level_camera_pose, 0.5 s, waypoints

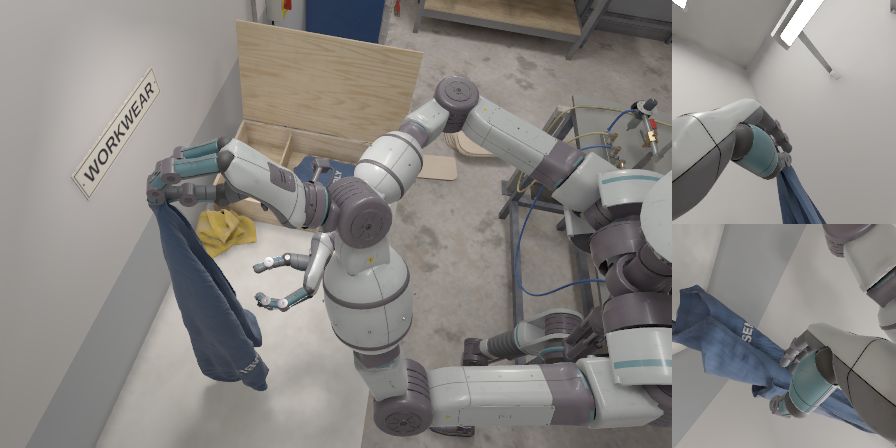R -104 844 384, -98 10 -19, 19 0 -98, 55, tips 21 19 154, 30 97 155, 6 93 155. L -185 430 319, -95 26 -15, 26 97 4, 0, tips 23 -53 151, 31 -72 154, 6 -70 153. Base. Camera 2146, 5 84 54, 100 -6 0
R474711346402510481519500402055t500500500i500500500m500500500 L454608330405526485526597504000t500500500i500500500m500500500 B500500500

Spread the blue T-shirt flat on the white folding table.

R472711345402510481519500402039t501511499i500489499m500494499 L454607330405526485526597504000t503474487i497522491m501507497
